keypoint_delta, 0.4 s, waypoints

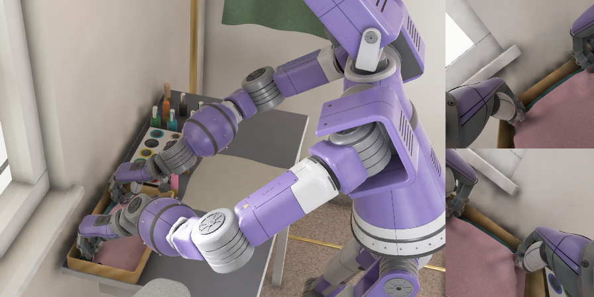R -204 1250 1314, -20 98 6, -95 -21 24, 0, tips 16 50 121, 21 64 125, 4 63 125, -13 61 122. L -258 1248 1142, -20 98 5, 95 21 -25, 0, tips 14 -41 126, 21 -53 126, 4 -52 127, -13 -47 122. Base. Camera 1281, 3 63 78, 100 -4 0

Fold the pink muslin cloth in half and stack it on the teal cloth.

R496499502t501508496i499493497m500498499r500501500 L494500500t503477492i499515494m501509496r500500500 B500500500
